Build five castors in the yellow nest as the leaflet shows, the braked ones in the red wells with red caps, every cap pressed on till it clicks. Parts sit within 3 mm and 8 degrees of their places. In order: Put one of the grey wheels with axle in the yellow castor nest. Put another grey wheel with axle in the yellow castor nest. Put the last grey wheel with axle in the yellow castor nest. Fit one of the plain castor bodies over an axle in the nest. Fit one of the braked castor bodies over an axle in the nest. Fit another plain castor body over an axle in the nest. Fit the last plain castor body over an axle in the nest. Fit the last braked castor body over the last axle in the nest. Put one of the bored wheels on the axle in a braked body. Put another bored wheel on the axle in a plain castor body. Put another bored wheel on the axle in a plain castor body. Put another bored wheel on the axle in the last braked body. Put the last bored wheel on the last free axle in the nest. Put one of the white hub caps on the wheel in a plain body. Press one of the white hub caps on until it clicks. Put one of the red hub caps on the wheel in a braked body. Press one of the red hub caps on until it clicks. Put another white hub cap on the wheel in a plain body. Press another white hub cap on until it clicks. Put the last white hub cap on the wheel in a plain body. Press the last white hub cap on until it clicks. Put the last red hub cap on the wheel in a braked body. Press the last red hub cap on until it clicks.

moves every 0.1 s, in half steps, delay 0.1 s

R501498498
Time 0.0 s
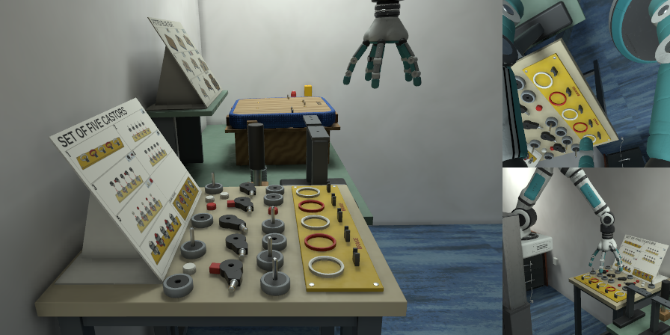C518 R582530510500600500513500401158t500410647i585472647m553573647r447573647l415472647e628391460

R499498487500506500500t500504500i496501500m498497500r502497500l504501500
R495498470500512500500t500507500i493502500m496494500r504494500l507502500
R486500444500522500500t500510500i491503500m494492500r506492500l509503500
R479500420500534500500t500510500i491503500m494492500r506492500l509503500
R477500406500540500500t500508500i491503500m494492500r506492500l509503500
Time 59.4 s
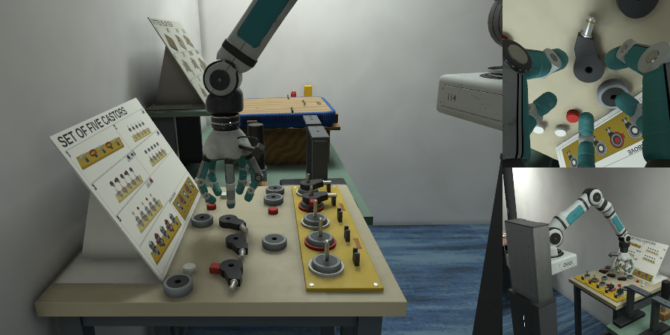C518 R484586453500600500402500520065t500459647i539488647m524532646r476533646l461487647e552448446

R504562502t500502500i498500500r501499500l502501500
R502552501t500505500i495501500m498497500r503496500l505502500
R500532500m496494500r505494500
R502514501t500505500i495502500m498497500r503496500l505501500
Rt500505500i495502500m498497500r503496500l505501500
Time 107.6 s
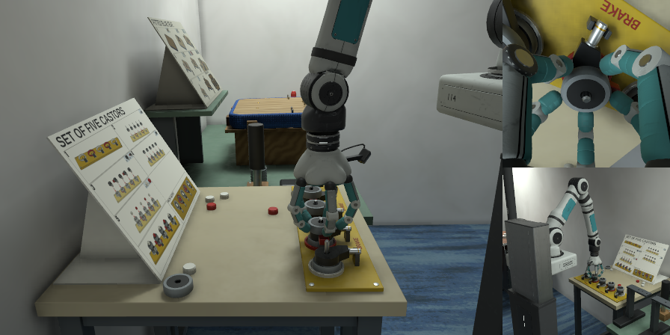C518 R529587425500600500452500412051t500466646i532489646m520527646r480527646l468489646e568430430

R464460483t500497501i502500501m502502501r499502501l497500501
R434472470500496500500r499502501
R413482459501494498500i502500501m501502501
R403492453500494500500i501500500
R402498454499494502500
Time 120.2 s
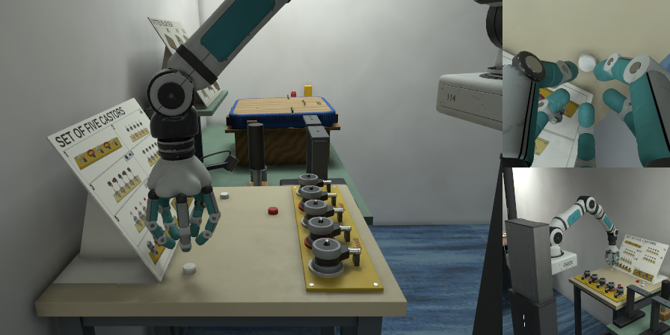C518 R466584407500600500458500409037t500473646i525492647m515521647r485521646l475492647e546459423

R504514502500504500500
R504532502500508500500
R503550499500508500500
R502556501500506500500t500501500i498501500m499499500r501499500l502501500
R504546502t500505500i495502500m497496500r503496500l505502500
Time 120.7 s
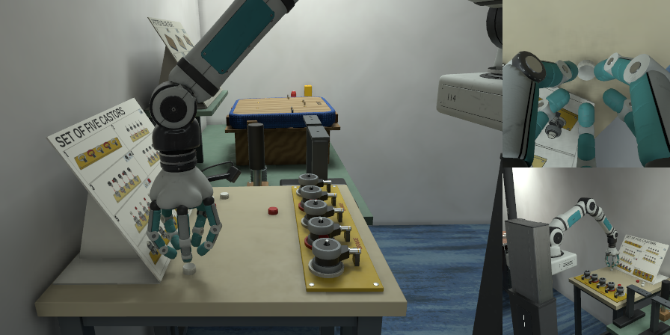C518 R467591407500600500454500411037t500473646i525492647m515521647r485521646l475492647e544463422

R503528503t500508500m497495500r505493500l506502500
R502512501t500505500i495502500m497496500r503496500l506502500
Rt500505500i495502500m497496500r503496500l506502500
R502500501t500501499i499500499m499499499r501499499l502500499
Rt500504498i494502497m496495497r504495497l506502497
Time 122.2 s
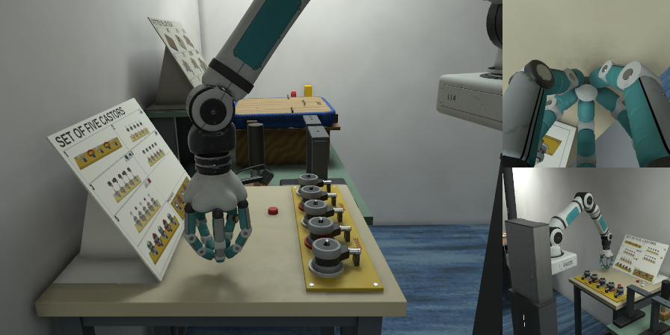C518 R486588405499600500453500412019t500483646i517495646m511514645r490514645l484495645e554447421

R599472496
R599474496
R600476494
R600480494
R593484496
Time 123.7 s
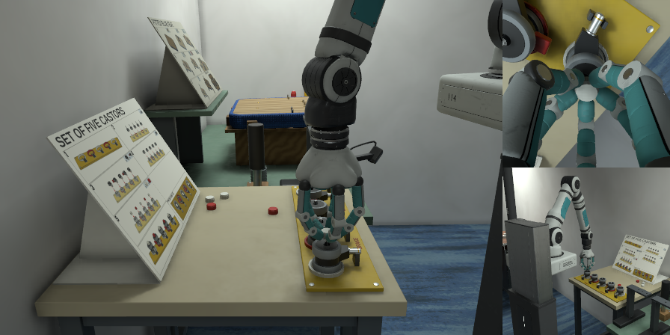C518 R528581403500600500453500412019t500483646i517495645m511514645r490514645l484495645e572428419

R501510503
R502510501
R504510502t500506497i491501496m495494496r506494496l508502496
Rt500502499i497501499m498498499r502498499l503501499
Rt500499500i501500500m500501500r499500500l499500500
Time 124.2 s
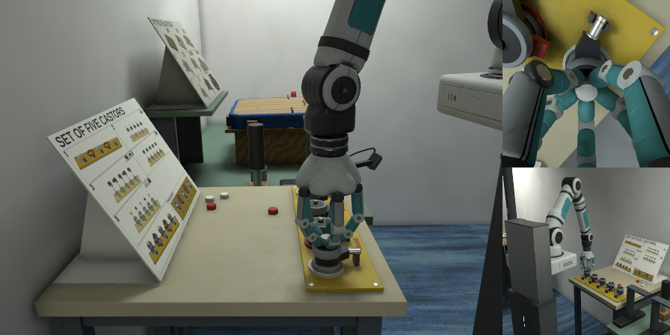C518 R528584403500600500453500412019t500482646i518494646m511515646r490514646l484495646e570430418

Rr499500500
Rt500499500m500500499r500501500
Ri501500500m501500500r500501500l499500500
Rt500499500i501499500m501501500
hold
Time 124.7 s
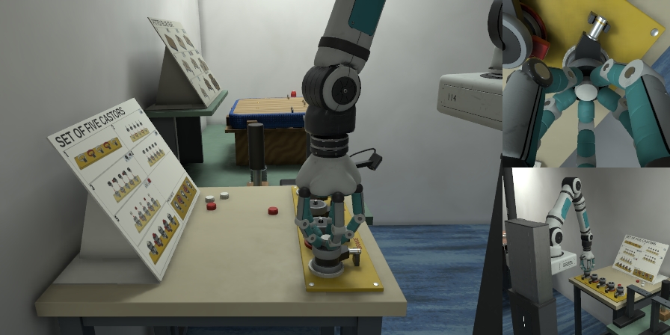C518 R528584403500600500453500412023t500481646i519494646m512516646r489516646l482494646e570430418

hold
Ri499500500
Rt500499500i501500500r499501500l498499500
Rt500498500m500501500r499502500
Rl497499500
Ri501500501m501501501r499502501
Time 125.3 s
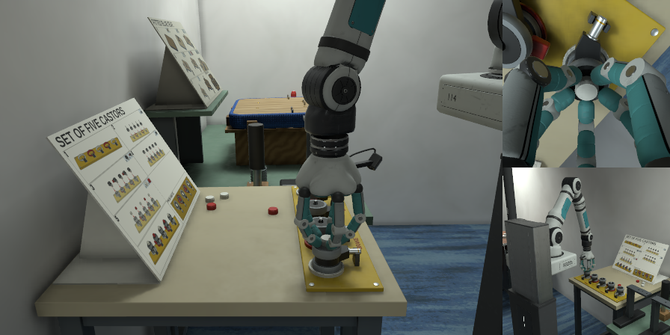C518 R528584403500600500453500412026t500479646i520494646m512517646r488517646l480494646e570430418

R501490503m501501501
R501480503t500501501i500500501m500500501r500499501l501500501
R502476501t500504500i496501500m497497500r503496500l504501500
R502478501t500505500i495501500m497496500r503495500l504501500
R501486503t500505500i494502500m497496500r504495500l505502500
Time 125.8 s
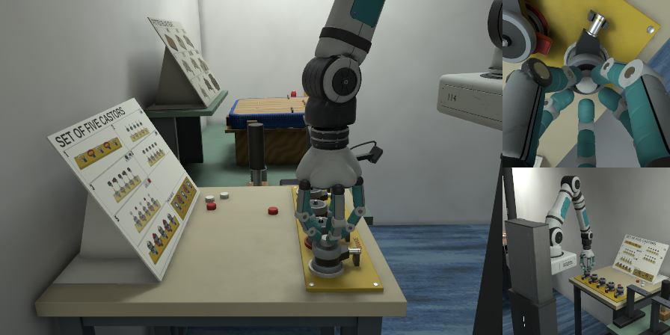C518 R528580403500600500453500412021t500482646i518494647m511516647r489515647l482494646e573427419

Rt500504500m497496500l504502500
Rt500503499i495502498m497496498r503496498l504501499
Rt500508496i488504493m493490493r508489493l511504494
Rt500502500i497501500m499498500r502497500l502501500
Rt500502502i498500502m499499502r501499502l502501502
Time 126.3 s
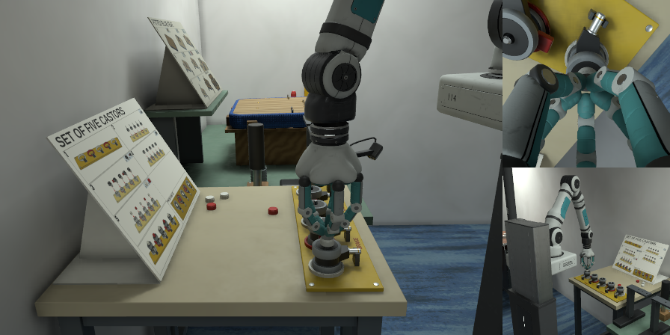C518 R528579403500600500453500412007t500488645i511497645m507509645r494508645l488496645e574427419

Rt500502502
Rt500503498i495502497m497496497r504495496l505502497
Rt500507496i490503494m494492495r506491494l510503494
R502502501t500502500i499500500m499498500r500499500l502501500
R502518501
R501532503i499500500
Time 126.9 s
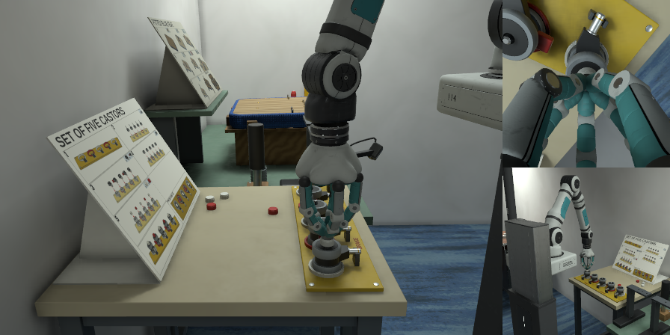C518 R528580403500600500453500412006t500489647i510497647m507509647r494508647l489496647e573427419

R501524503t500502499
R501522503r502498499l503501499
Rr502498498l503501498
Rt500503498i498501500l504501498
Rt500501498i500500501m500500499r501499498l502501498
R501514503t500497498i504499501m502503499r499502498l499499498
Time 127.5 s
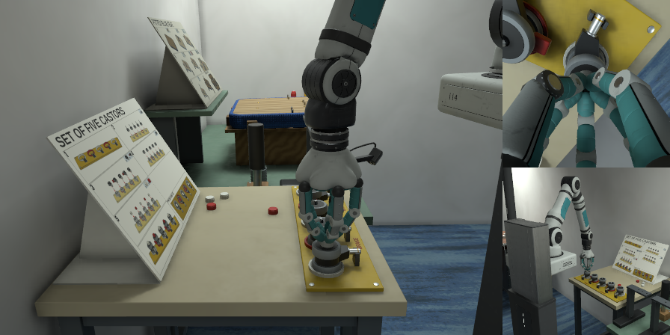C518 R528581403500600500453500412008t500489647i510497646m507510648r493510647l488496648e572429419

R501504503t500493500i508498501m505506499r497505498l495498498
R501494503t500490500i514496501m506507500r495508499l491496498
R500484506t500489500i518494501m507508500r493509501l488496500
R490482520t500491500m505507500r494508501l490497501
R476486537i505498500r496505501
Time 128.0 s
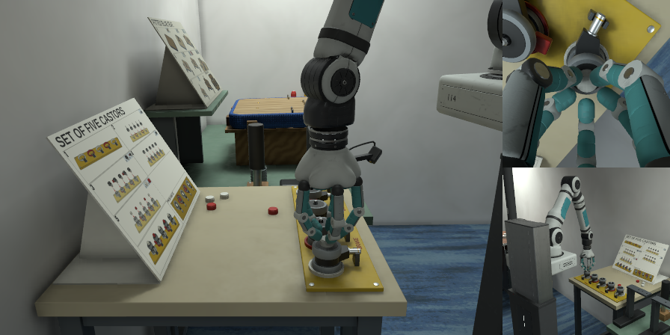C518 R528580403500600500453500412026t500478646i521493646m513517646r488517645l480493645e573428419

R457494560
R443498578i498501500
R436500586
R435504588
R435504588
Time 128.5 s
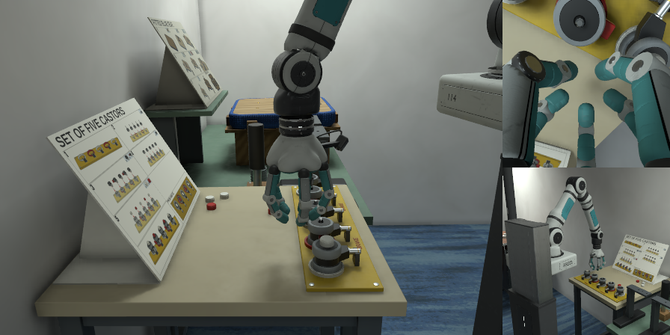C518 R515579419500600500453500412037t500473646i526492646m516521646r484521646l475492646e568430428

R438504587
R438506587
R435506588
R435506588
R436506586
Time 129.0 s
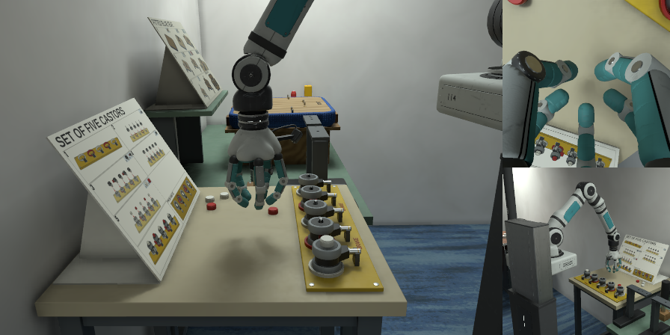C518 R497581443500600500453500412037t500473646i525492646m516521646r484521646l474492646e559438441

R436506586
R436506586
R438508585
R440508581
R451506564
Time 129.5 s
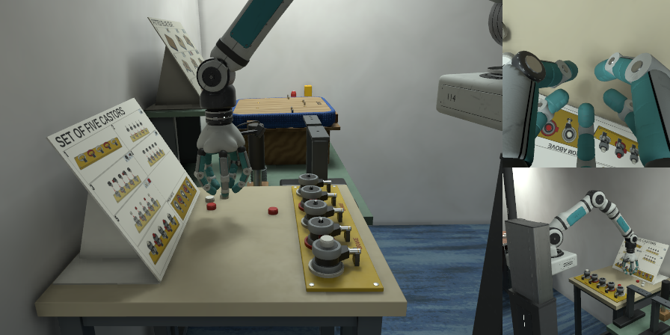C518 R477583469501600500453500412037t500473646i525492646m516521646r484521646l474492646e549453455

R468502545
R486500522
R497498507
hold
R501498498
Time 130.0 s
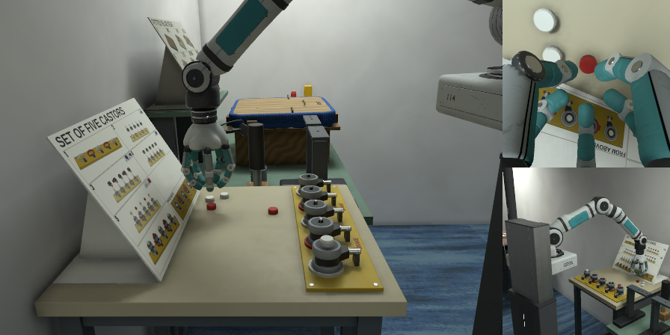C518 R470584477500600500453500412037t500473646i525492646m516521646r484521646l474492646e548458458

hold
hold
R503498499
R502498496
hold
hold
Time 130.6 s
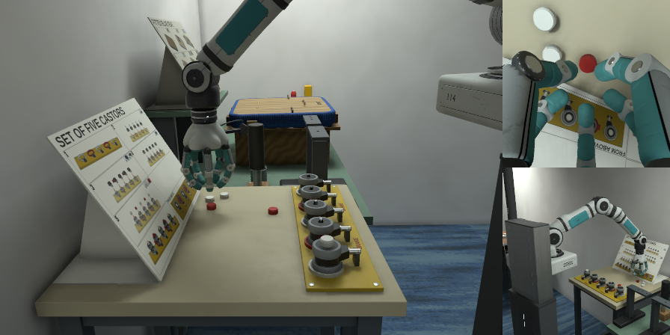C518 R470584477500600500453500412037t500473646i525492646m516521646r484521646l474492646e548458457

hold
R504514500
R504532500
R503548499
R503554499t500502500m499499500r501499500l501500500
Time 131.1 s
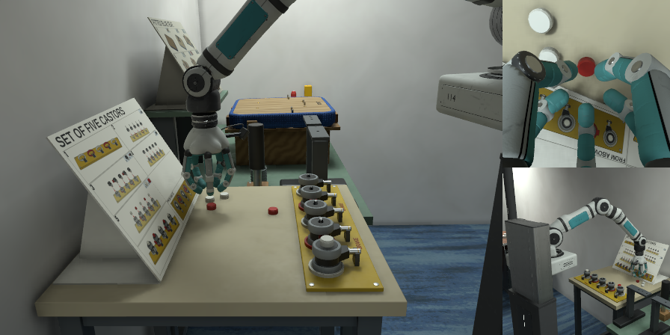C518 R470588477500600500453500412037t500473646i525492646m516521646r484521646l474492646e547460457

R504546500t500505500i496501500m497496500r503496500l504501500
R503528499499500502500t500508500i493502500m495494500r505493500l507502500
R503512499t500505500i491503500m497496500r503496500l509503500
R502502501t500505500i496501500m497496500r503496500l504502500
Rt500504500i496501500m497496500r503497500l504502500
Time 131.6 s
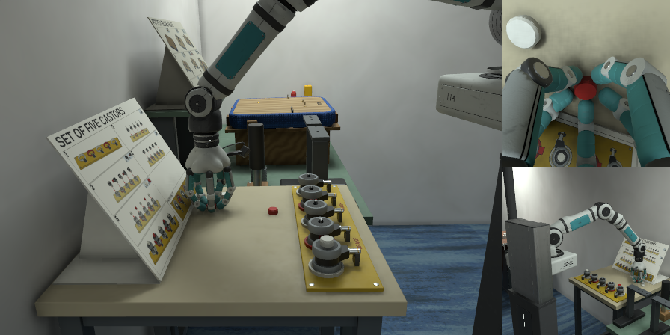C518 R470598476500600500453500412025t500480646i520494646m512517647r488516647l480493646e544467458

Rt500502499i497501498m498496498r503496498l503501498
Rt500505497i492503495m495493495r505492495l509503495
Rt500508494i488504492m493490492r508489492l512504492
R504498500t500508495i489504493r507491493l511504493
R514486497i490504494m494491494
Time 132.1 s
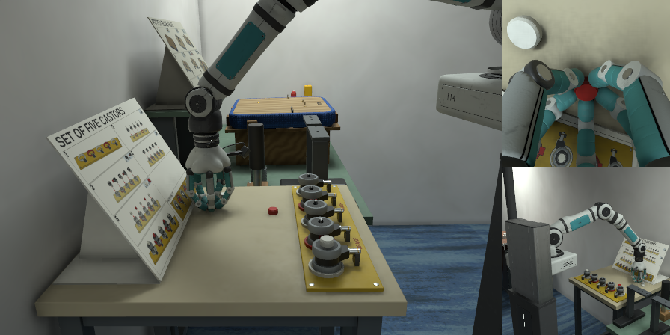C518 R471598477500600500453500412018t500483645i516494645m510514645r490514646l484495645e544467458

R530470495t500507497i490504495r506491494l510503495
R555460493
R580460490
R594462488
R599466487
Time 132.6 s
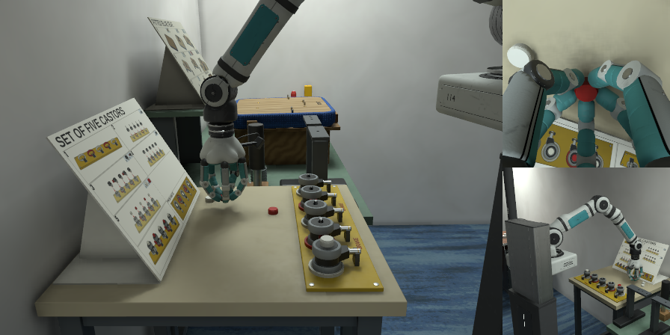C518 R485590475499600500453499412019t500483646i517494645m510514645r490514645l484494645e553450457

R599470487
R599472487
R599474487
R599476487
R599480487
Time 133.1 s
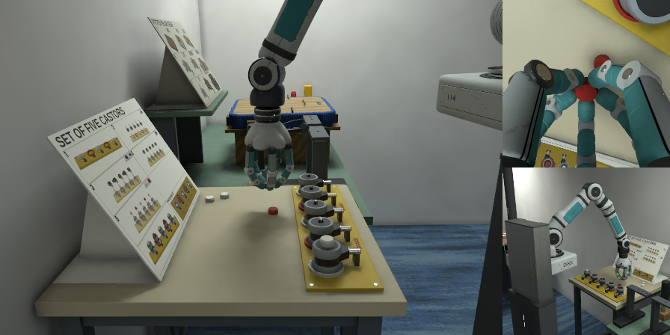C518 R509583472499600500453499412019t500483646i517494645m510514645r490514645l484494645e564436456

R594484488
R573494492
R550500495
R525502497
R509500499
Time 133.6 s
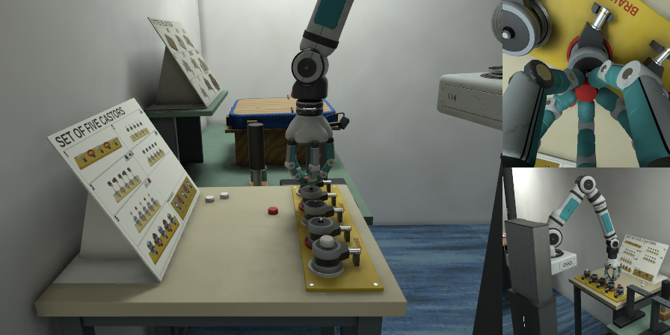C518 R531581469499600500453499412019t500483646i517494645m510514645r490514645l484494645e574426455

hold
hold
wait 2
Ri490505494m495491495r505491494l510504494
hold
hold
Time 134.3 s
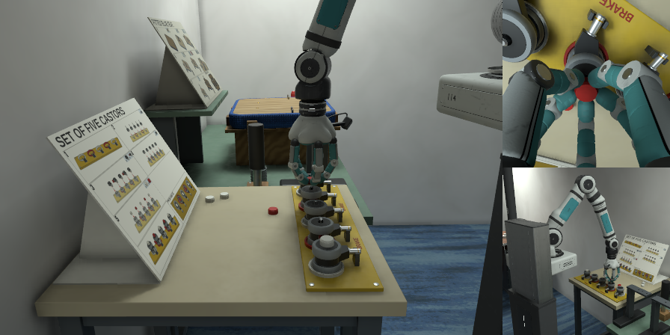C518 R531581469500600500453500412019t500483646i517494645m510514645r490514645l484494645e574427455

R501500503
R501502503
R502506501
R502510501
R502512501
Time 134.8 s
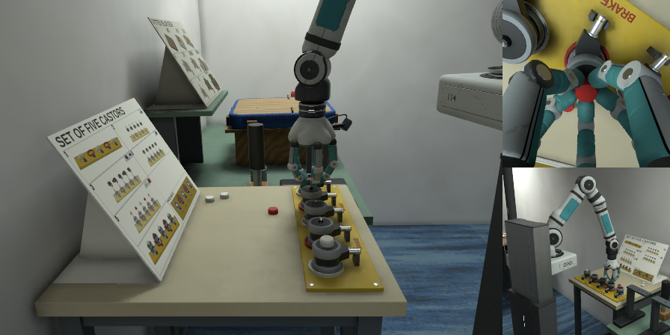C518 R531582469500600500453500412019t500483646i517494645m510514645r490514645l484494645e573427455

R502510501t500506497i492503496m496493497r504493497l508503496
Rt500502499i497501499m499498499r501498499l503501499
R503500499t500499500i501500500m500500499r500500499l499500500
Rm500500499r500500499
R502500501t500499500m500500499r500500499
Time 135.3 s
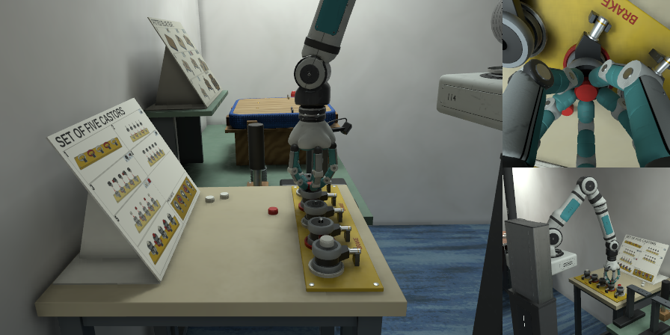C518 R531584469500600500453500412021t500481646i518494646m511515645r489515645l482494646e571429456

Rt500499500i501500500m501501500r499501500l499500500
hold
hold
hold
Rt500499500l499500500
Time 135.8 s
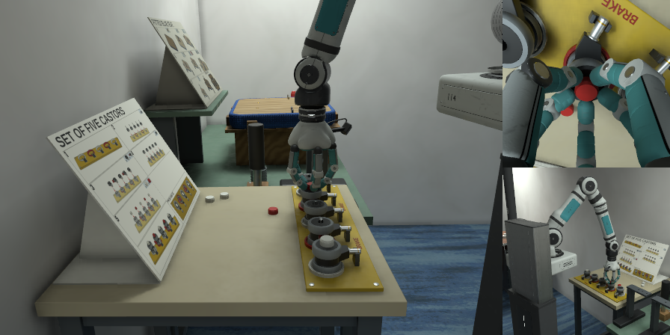C518 R531584469500600500453500412024t500480646i519494646m512516645r488516645l481494646e571429456

Rt500498500i501500500m501501501r499501501
R502492501i502499501r499502501l498499501
R502482501i501500501r499502501
R503478499t500504501i497501501m499498501r501499501l502501501
R503476499i496501500m498497500r502497500l504501500
R502484501t500505500i495502500m497496500r503497500l505502500
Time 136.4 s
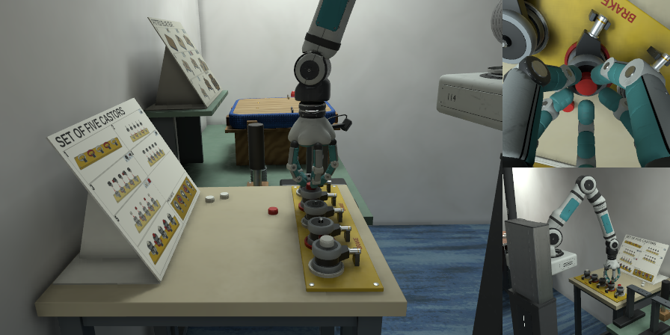C518 R531581469500600500453500412025t500481647i519494647m512516647r488517646l481494647e574426455

Rt500504500i496501500m497496500r503496500l505502500
Ri497501500
Rt500506497i492503496m495494496r504494496l508502496
Rt500501500i499500500m499499500r500499500l501500500
Rt500503501i498501501m498498501r501498501l502501501
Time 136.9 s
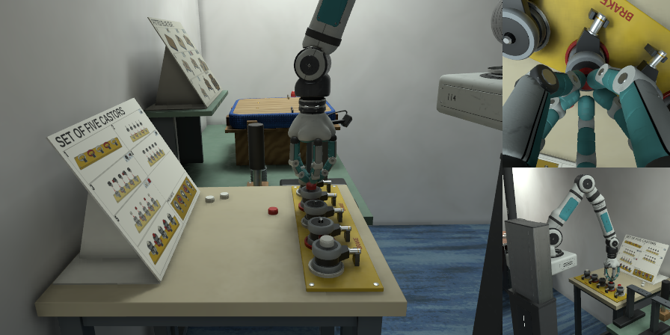C518 R531579469500600500453500412010t500487645i512496645m507510645r492511645l488496645e575426455

Rt500503501i497501501m499498501r501499502l502501501
Rm498497500r503497500
Rt500507496i491503495m495493495r505493495l509502495
R502504501t500501499i498500499m499498499r501498499l502500499
R502522501t500501500r501498500l501500500
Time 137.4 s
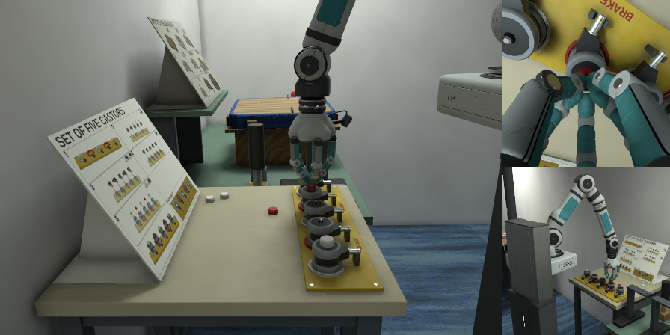C518 R531579469500600500453500412006t500489647i510497647m506509647r493510646l489497647e575426455

R502532501i499500500
R502522501
R502522501l503501499
Ri498501500m500498501r502498499
Rr503497499l504501499
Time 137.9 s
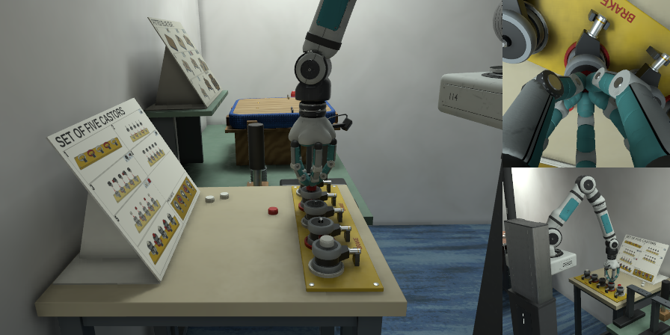C518 R531581469499600500453500412007t500489648i510497646m506509646r492510647l488496647e573427455

R502520501t500499499i501500501m502501501r501500499l501500499
R502512501t500495499i506499501m504505501r498503499l497499499
R502504501t500492499i510497500m507509501r496507499l493498498
R502494501t500490500i516496501m511513501r495509500l490497499
R497484503500502500500t500489500i520494501m513516501r494510500l488496500
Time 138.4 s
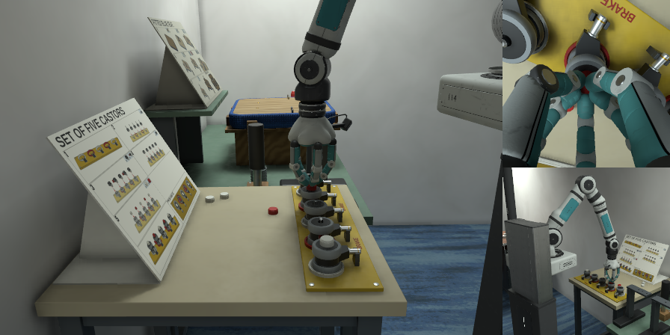C518 R531581469500600500453500412013t500484647i512496645m507510645r491512647l486495646e573427455

R480482511500506500500t500493500i510497500m506508500
R458488522500512500500i502499500m501502500
R429498535500522500500
R410504544500528500500
R402506548500530500500m499499500
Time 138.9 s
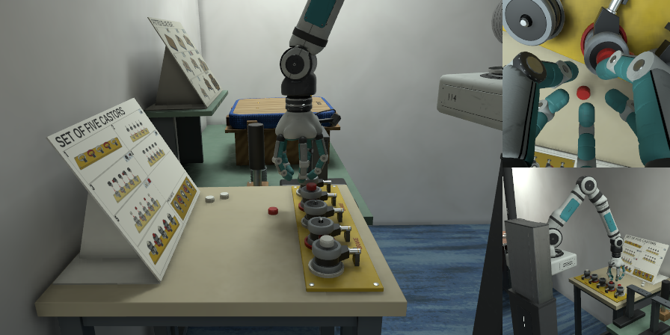C518 R521579473500600500445500417038t500474647i527492646m517522646r485522646l475492646e571429456

R402508548502530501500i499500500
R403510546502532501500
R404512547499532502500
R404512547499530502500
R410510543502528501500
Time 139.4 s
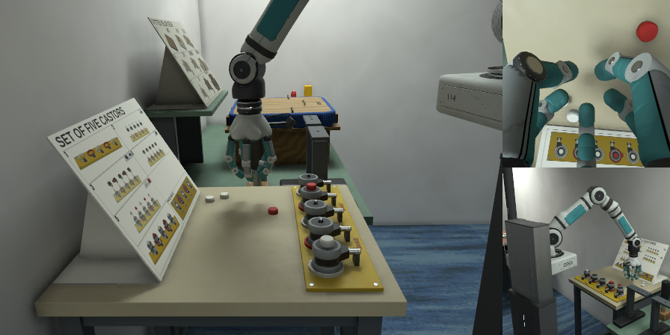C518 R494582486501600500423500437037t500474647i526492646m516522646r485522647l474492646e558444463

R431508534502522501500
R456506523501514503500
R480500511501508503500
hold
hold
